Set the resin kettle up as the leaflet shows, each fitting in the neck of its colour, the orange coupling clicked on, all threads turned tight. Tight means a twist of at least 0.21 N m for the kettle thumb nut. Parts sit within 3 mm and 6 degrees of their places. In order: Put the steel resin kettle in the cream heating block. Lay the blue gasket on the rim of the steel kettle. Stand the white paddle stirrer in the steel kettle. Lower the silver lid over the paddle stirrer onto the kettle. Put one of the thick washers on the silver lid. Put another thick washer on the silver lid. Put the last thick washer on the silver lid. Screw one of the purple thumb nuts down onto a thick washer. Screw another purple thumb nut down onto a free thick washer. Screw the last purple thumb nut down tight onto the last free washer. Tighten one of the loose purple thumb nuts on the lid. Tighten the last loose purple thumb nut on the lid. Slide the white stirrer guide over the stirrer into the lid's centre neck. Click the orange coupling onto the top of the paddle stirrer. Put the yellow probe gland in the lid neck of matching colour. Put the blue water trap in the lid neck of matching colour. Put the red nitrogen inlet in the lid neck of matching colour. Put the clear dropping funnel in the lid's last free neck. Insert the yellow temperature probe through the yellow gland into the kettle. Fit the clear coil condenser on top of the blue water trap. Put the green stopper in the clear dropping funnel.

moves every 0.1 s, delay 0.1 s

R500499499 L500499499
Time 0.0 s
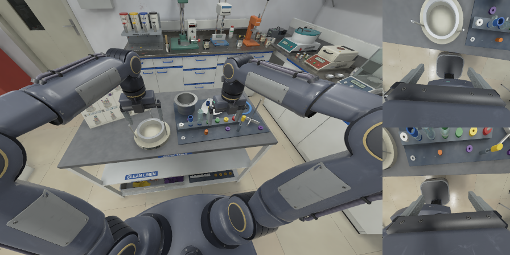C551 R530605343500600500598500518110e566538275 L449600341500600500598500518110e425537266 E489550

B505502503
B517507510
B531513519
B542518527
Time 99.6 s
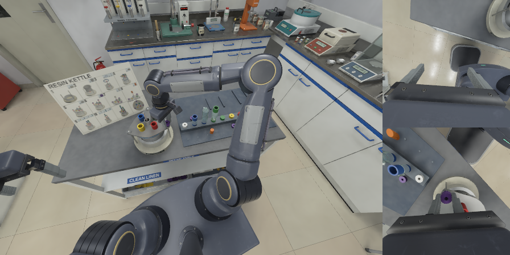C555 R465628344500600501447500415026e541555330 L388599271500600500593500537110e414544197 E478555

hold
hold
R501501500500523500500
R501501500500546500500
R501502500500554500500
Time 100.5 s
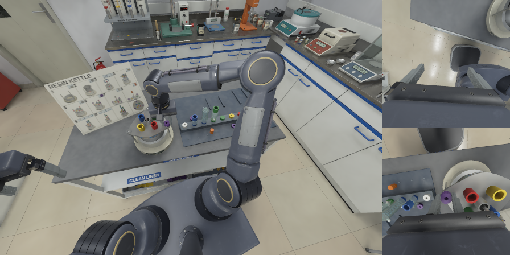C555 R465628344500600501400500503026e538548323 L388599271500600500593500537110e414544198 E478555

R501501500500555501500
R502501500500556501500
R502501500500555501500
R502501500500556501500
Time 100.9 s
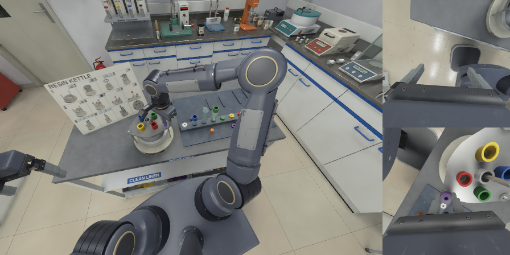C555 R465628344500600501433500575026e535545319 L388599271500600500593500537110e414544198 E478555

R502501500500555501500
R502501500501555501500e497496492
R502501500501556501500
R502501500500555501500
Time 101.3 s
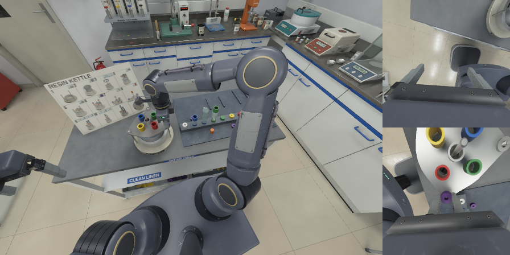C555 R465628344500600501509499600026e533543315 L388598271500600500593500537110e414544198 E478555

R502501500500555501500
R502501500500555501500
R502501500500556501500
R502501499500555501500
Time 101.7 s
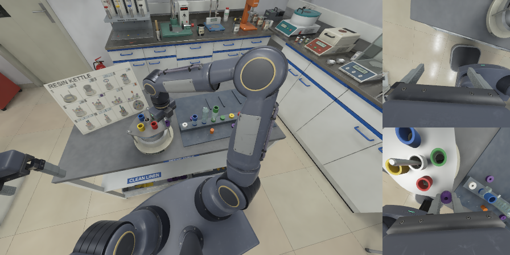C555 R465628344500600500579500562026e530541311 L388598271500600500593500537110e414544198 E478555

R501501499500554501500
R501501499500556501500
R501501499500555501500
R501501499500556501500
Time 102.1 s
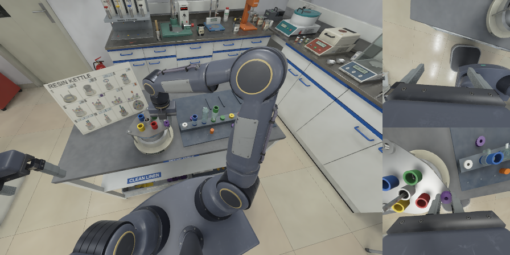C555 R465628344500600501599500485026e527539307 L388598271500600500593500537110e414544198 E478555

R501501499500554501500
R501501499501554501500
R501500499501555501500
R501500499500555501500
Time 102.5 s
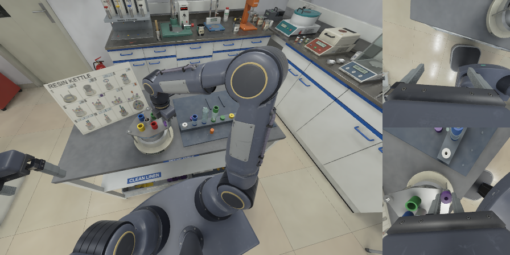C555 R466628344500600501558500418026e524537304 L388598271500600500593500537110e414544198 E478555

R501500500500555501500
R501499500501555501500
R501499500501552501500e496498493
R501499500501533501500
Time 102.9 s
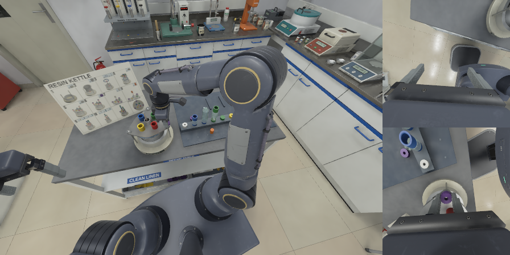C555 R466628344500600500480500402026e521537300 L388598271500600500593500537110e414544198 E478555

hold
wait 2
R501499500501500501500
R501499500501500501510
hold
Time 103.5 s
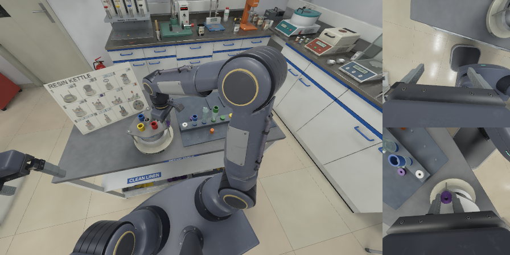C555 R466628344500600500462501408026e521536300 L388598271500600500593500537110e414544198 E478555

hold
hold
R501499499500496500500
R501499499500478500500
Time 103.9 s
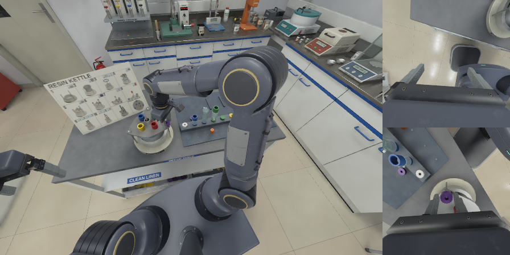C555 R466628344500600501464501407036e521536300 L388598271500600500593500537110e414544198 E478555

R501500499500459500500
R501500499500450500500
R501499499500448500500
R501499500501448500500
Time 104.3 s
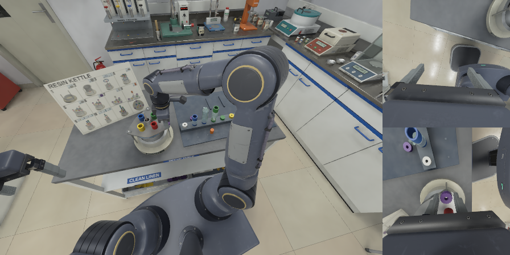C555 R466628344500600501531501405036e524537303 L388598271500600500593500537110e414544197 E478555

R501500499501448500500
R501500499500447499500
R501499499500448499500
R501499500500448500500
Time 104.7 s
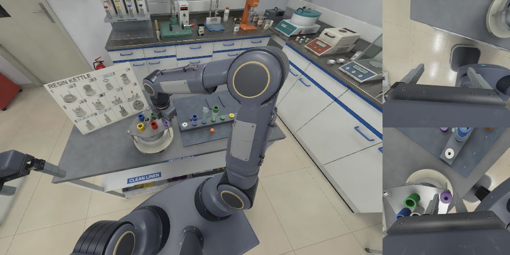C555 R465628344500600501589501455036e527538306 L388598271500600500593500537110e414544197 E478555

R501500499500447500500
R501500499500447499500
R501500499500448499500
R501499499500447500500
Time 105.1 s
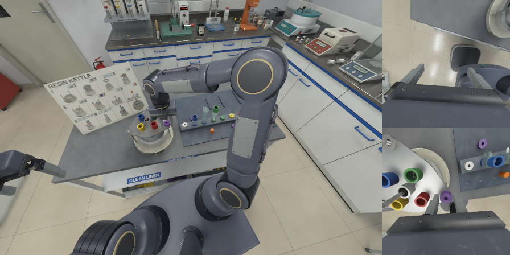C555 R465628344500600501595500531036e530540310 L388598271500600500593500537110e414544197 E478555

R501499500500448500500
R501499500501447500500
R501500499501448500500
R501499499500448499500
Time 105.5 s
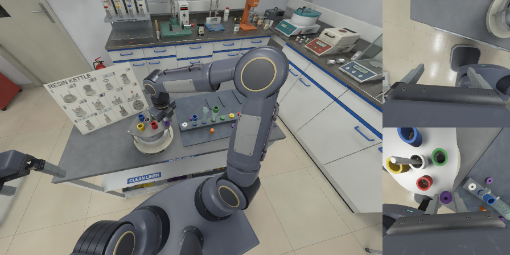C555 R465628344499600501546499589036e532541313 L388598271500600500593500537110e414544197 E478555

R501499499500447499500
R501499499500447500500
R502500499500448500500e507507511
R501500499501448500500
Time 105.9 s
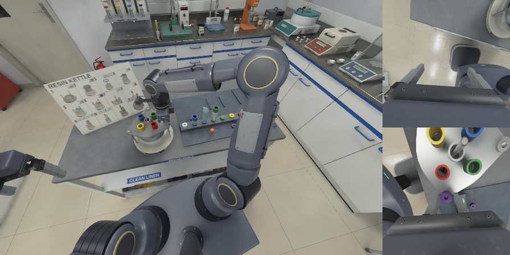C555 R466628344500600501469499595036e535544317 L388598271500600500593500537110e414544198 E478555

R501500499501447500500
R501499499500448499500
R501499500500448499500
R500499500500447500500
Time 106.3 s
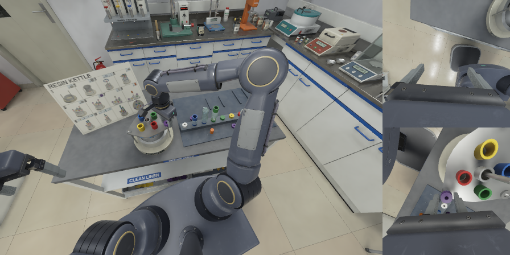C555 R466628344500600501411500545036e537547321 L388598271500600500593500537110e414544197 E478555

R501500499500448500500
R501500499501448500500
R501500499501447500500
R501499499500447500500
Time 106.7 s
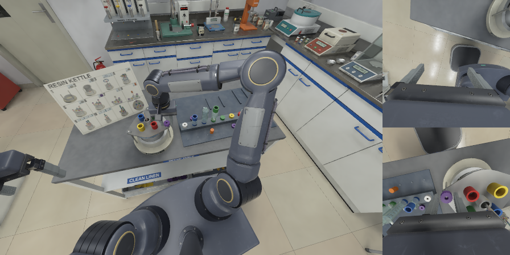C555 R465628344500600501405500469036e539550325 L388598271500600500593500537110e414544197 E478555

R501499499500448499500e505512514
R501499499500448499500
R501500499500451500500
R501500499500470500500
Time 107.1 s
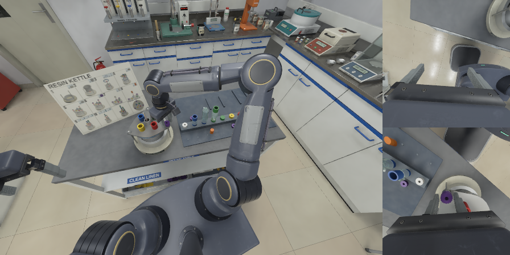C555 R466628344500600501453501412036e541555330 L388598271500600500593500537110e414544197 E478555

R501499499500489500500
hold
R501500500500500500464
hold
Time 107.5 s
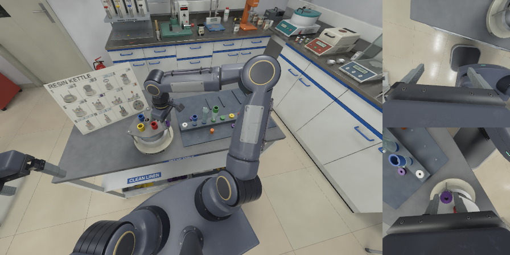C555 R466628344500600501462501407036e542556331 L388598271500600500593500537110e414544197 E478555

hold
hold
hold
R501499500
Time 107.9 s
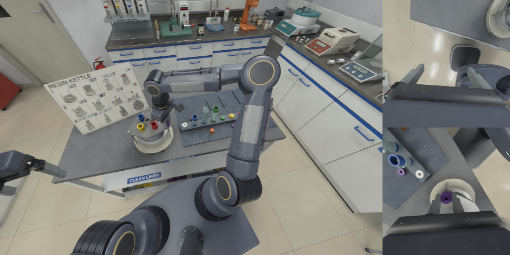C555 R466628344500600500462500407026e542556331 L388598271500600500593500537110e414544198 E478555

R501499500501504500500
R501499500501522500500
R501499500500542501500
R501499500500551501500
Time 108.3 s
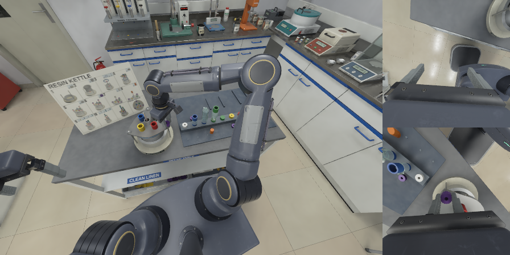C555 R466628344500600500435500424026e541553329 L388598271500600500593500537110e414544198 E478555

R501499500500552500500
R501499500500553500500
R501499500501553501500
R501499500501554501500
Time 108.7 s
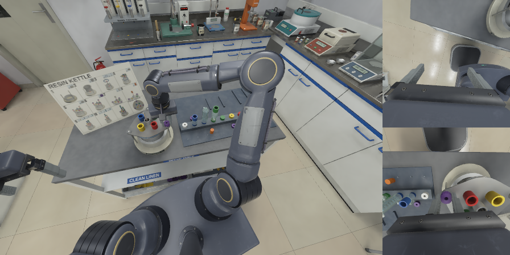C555 R465629344500600501400500491026e538549324 L388598271500600500593500537110e414544198 E478555

R501499500500553501500
R502499500500554501500
R502499500500554501500
R502499500500552501500
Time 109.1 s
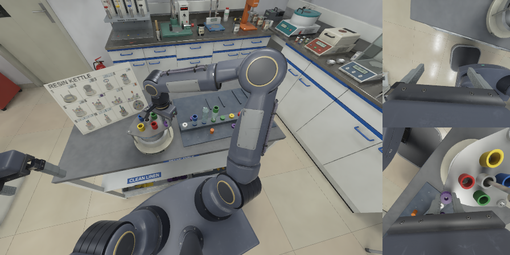C555 R465629344500600500424500565026e536546320 L388599271500600500593500537110e414544198 E478555

R502499500500552501500e497495493
R502499500501552501500
R502499500501553501500
R502499500500554501500
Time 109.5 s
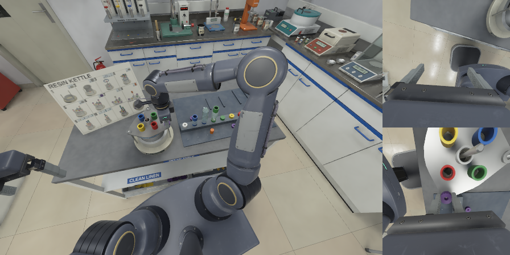C555 R465629344500600500491500600026e534543316 L388599271500600500593500537110e414544197 E478555

R502499500500554501500
R502499500501552501500
R502499499501553501500
R502499499500554501500
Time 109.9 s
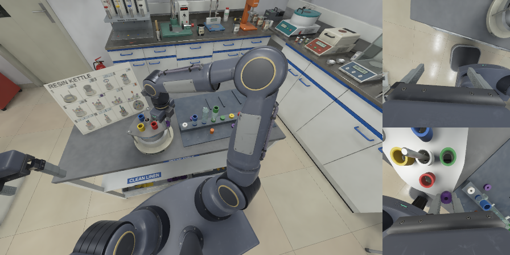C555 R465629344500600501565500576026e531541312 L388599271500600500593500537110e414544197 E478555

R502499499500552500500
R502499499500552500500
R502499499500553501500
R502499499500553501500
